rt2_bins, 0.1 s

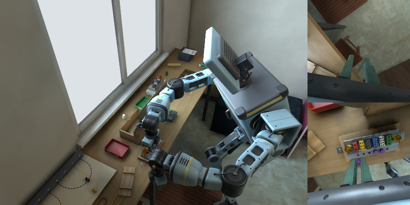R 599 40 865, 0 -1 -100, -66 -75 1, 11. L 612 258 865, 0 0 -100, -6 100 0, 26. Base. Camera 756 835 1941, -16 -73 -67, -97 22 -1

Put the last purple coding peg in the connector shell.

0 128 128 126 128 128 128 255 128 128 128 128 128 128 195 128 128 128
